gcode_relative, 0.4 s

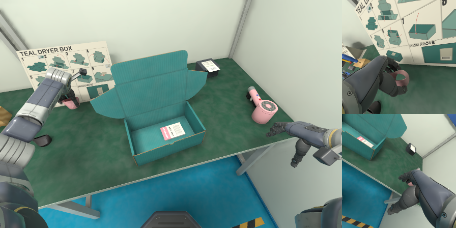R 335 -357 192, 0 0 -100, 97 26 0, 94, tips 15 -8 124, 21 101 126, 4 101 125, -13 102 121, -28 101 104. L 648 500 79, 0 0 -100, -59 -81 0, 51, tips 15 -13 125, 21 -78 125, 4 -81 125, -12 -75 121, -27 -77 109. Base. Head 0 50. Camera 110 0 635, 64 0 -77, 0 -100 0

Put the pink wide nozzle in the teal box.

T1 G91 G1 X0.0 Y0.0 Z0.0 A0.0 B0.0 C0.0 S94.2
T2 G91 G1 X0.4 Y0.3 Z55.0 A0.0 B0.0 C-0.5 S36.5
